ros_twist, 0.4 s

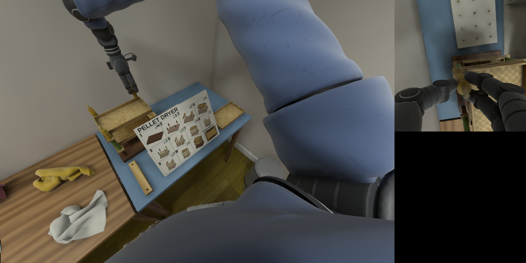R 830 105 1046, -5 -4 -100, -98 -21 6, 7, tips 0 -15 176, 15 16 177, -15 13 177. Base. Camera 128 -27 1481, 57 -20 -80, -33 -94 0

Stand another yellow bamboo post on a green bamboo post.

twist: {linear: {x: 0.000, y: 0.000, z: -0.024}, angular: {x: 0.00, y: 0.00, z: 0.00}}
gripper: {position: 0.000}
thumb: {thumb_x: 0.000, thumb_y: 0.000, thumb_z: 0.000}
index: {index_x: 0.000, index_y: 0.000, index_z: 0.000}
middle: {middle_x: 0.000, middle_y: 0.000, middle_z: 0.000}
cmd_vel: {linear: {x: 0.000, y: 0.000}, angular: {z: 0.000}}
